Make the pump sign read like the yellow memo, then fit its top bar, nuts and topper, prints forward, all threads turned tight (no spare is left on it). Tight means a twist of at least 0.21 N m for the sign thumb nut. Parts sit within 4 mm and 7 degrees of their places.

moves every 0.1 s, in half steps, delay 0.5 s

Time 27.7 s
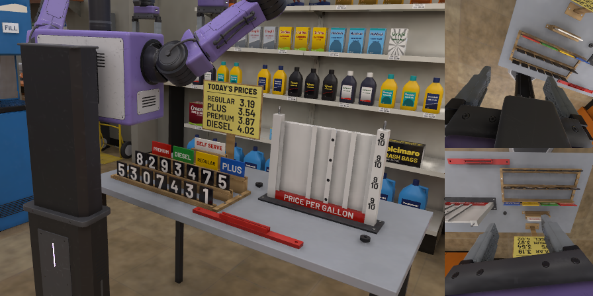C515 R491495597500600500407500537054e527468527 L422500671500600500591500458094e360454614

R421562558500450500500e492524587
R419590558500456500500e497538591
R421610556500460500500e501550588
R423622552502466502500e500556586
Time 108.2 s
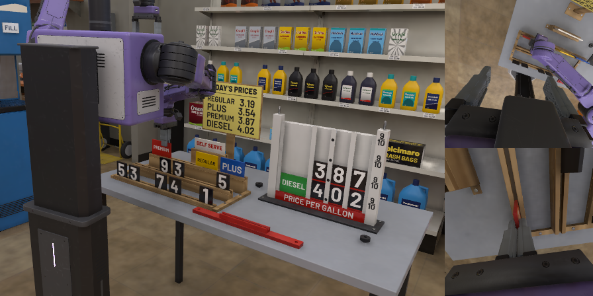C515 R443606661500600500443500418005e486530591 L422500671500600500591500458094e361454614

R613418445e607454443
R617424442e602460434 Le500502500
R617426440e595460426
R618428436e589464423
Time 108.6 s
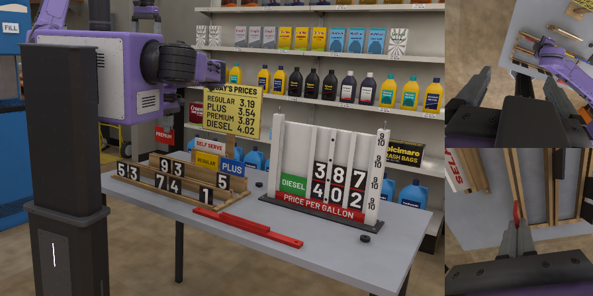C515 R451587657500600501443501418005e500521588 L422500671500600500591500458094e361454614

R618430432e582466418
R618432430e578472410
R616434430
R616434428
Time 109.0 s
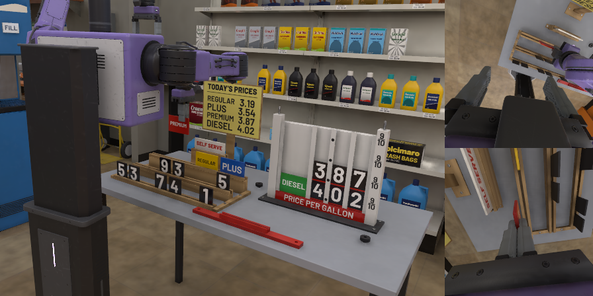C515 R467576649500600501443501418005e516515578 L422500671500600500591500458094e361454614

R615434426
R613434425e549480401
R613436425e541488404
R613436425
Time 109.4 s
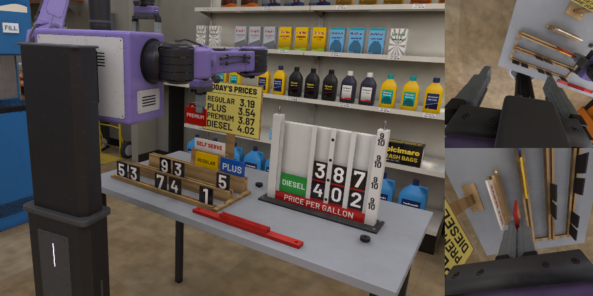C515 R485565639500600501443501418005e529510565 L422500671500600500591500458094e360453614

R615436424
R615438422
R615438420
R615440420
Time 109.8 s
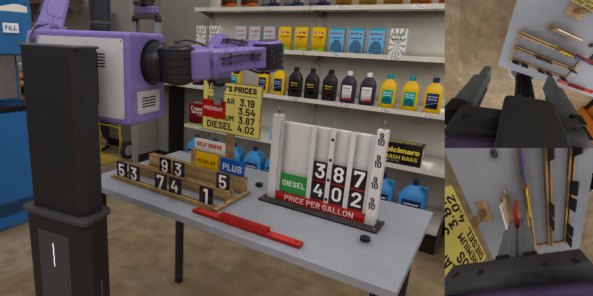C515 R505554627500600501443501418005e538506549 L422500671500600500591500458094e360454614

R615442418e508502421
R615444418
R617448418
R619452418
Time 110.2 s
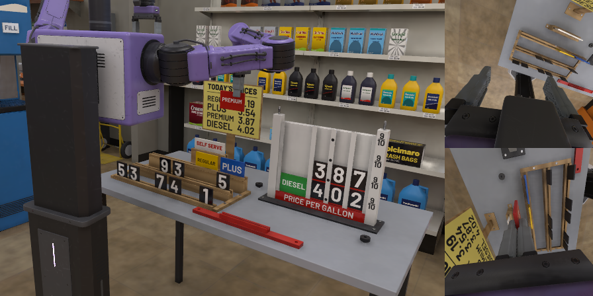C515 R523544615500600501443500418005e542504534 L422500671500600500591500458094e361454614

R618458416
R618474414
R616494412
R608520417
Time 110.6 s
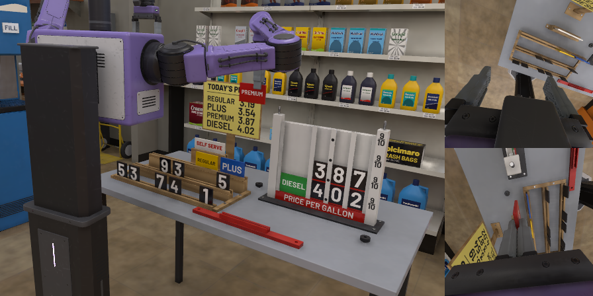C515 R541535603500600501443500418005e543504522 L422500671500600500591500458094e360454614

R593544427
R573562443
R548570461
R528568477
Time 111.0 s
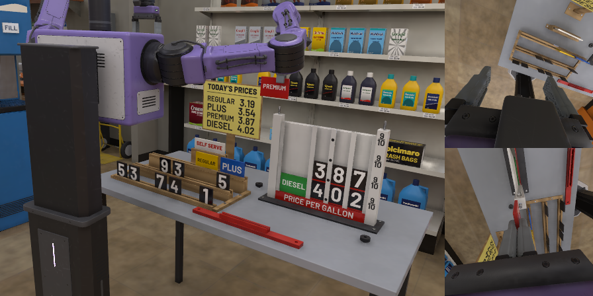C515 R557530592500600501443500418005e542505513 L422500671500600500591500458094e360454614

R513562489
R506546495
hold
R500512500
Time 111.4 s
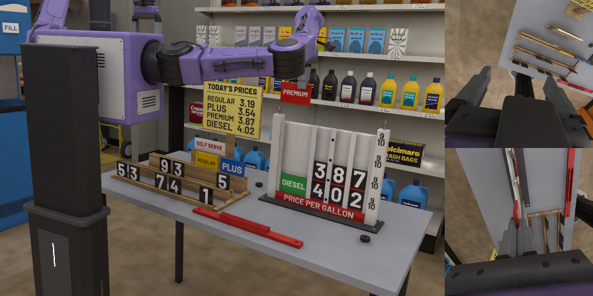C515 R572536581500600500443500418005e542508506 L422500670500600500591500458094e360454614

hold
hold
hold
R498504500
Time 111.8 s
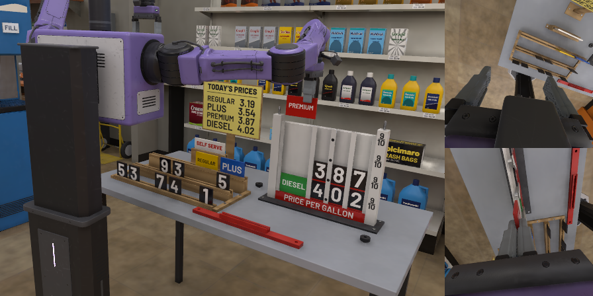C515 R574546579500600500443500418005e541510504 L422500671500600500591500458094e361454614

R498510498
R498520498
R500530498
R500544500
R500556500
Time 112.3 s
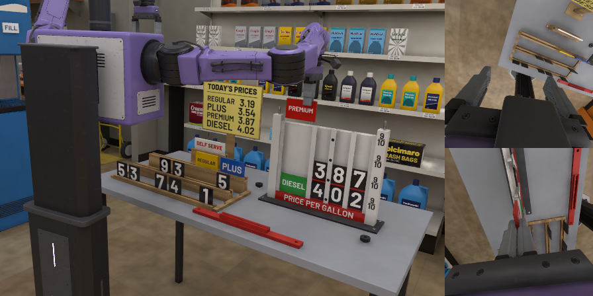C515 R574547579500600500443500418005e541510504 L422500671500600500591500458094e361454614

R500562500
R500560500
R498542500
hold
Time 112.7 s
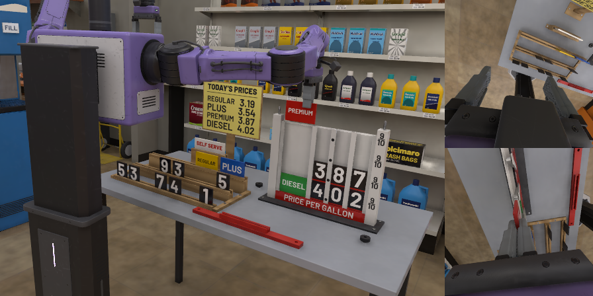C515 R574551578500600500443500418005e541511503 L422500671500600500591500458094e361454614

hold
hold
R500500500
hold
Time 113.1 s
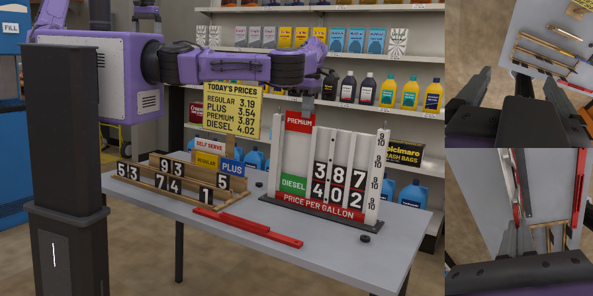C515 R574559579500600500443500418005e541512502 L422500671500600500591500458094e361454614

R500500500500502500521
hold
hold
R500500500500500500500
R500496500
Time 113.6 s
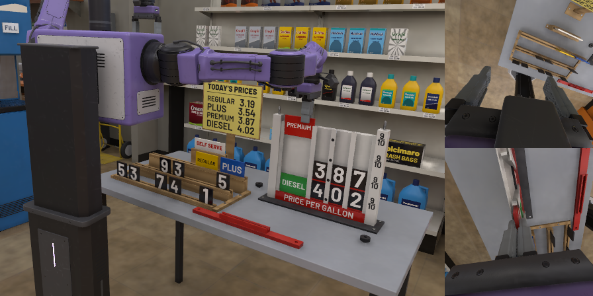C515 R574561579500600500443500418005e541512502 L422500671500600500591500458094e361454614

R500478500
R496454498
R480428498
R455412496
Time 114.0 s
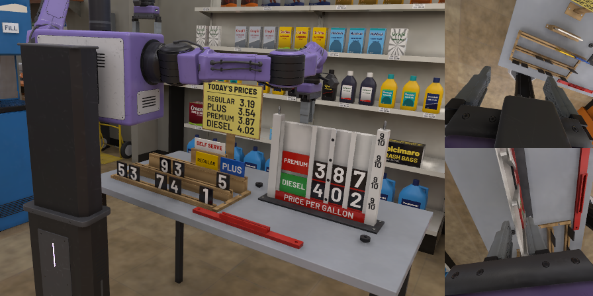C515 R574561579500600500443500418026e541512502 L422500671500600500591500458094e361454614

R419422496
R389444497
R367484501
R358518506
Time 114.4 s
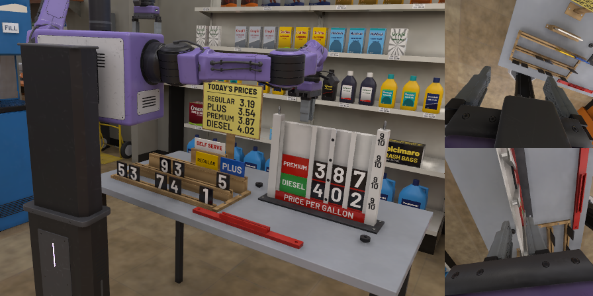C515 R574557578500600500443500418026e541512502 L422500671500600500591500458094e361454614

R354546510
R355562512
R359572514
R361578516
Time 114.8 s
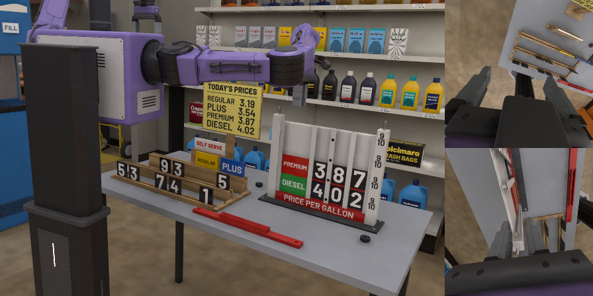C515 R562546578501600500443501418026e540512499 L422500671500600500591500458094e361454614

R361580516
R363584515
R363584515e515504555 Le500500500
R365584515
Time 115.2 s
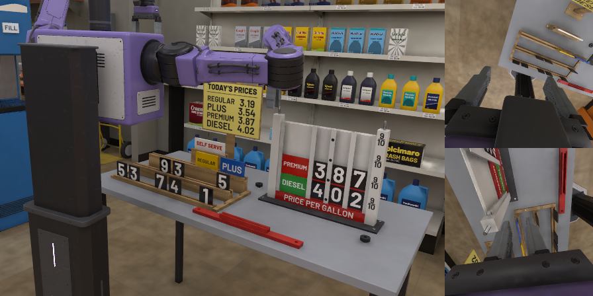C515 R539552579501600500443501418026e539513497 L422500671500600500591500458094e361454614

R365584515
R365584515
R365586515
R365586513e502528626
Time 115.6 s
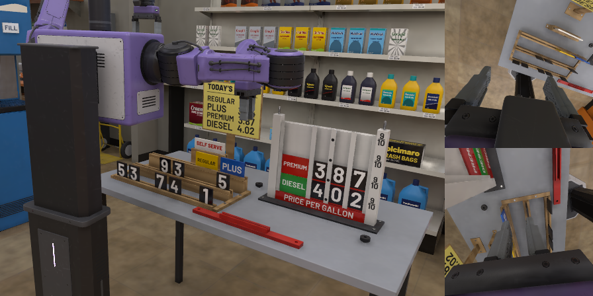C515 R518565582501600500443500418026e541512502 L422500671500600500591500458094e361454614

R365588513e491538637
R366590511e479552639
R374596508
R386604505
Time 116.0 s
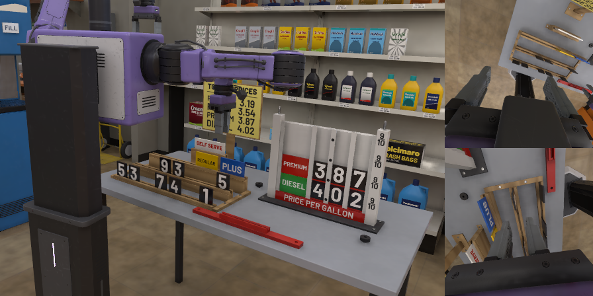C515 R495580585501600500443500418026e543514517 L422500671500600500591500458094e361454614

R412612503
R438614502e462572560
R466608501e471566531
R484598500e479556512
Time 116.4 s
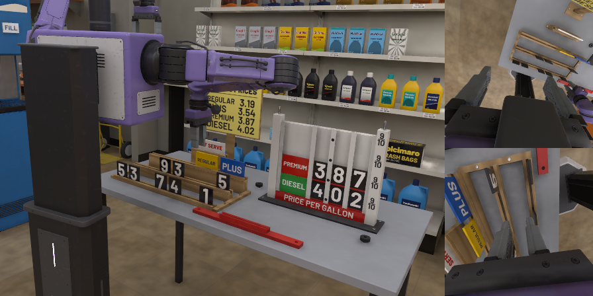C515 R475593586501600499443500418026e541521539 L422500671500600500591500458094e361454614

R494582499e484544504
R498564498e490534499
R500540498
hold
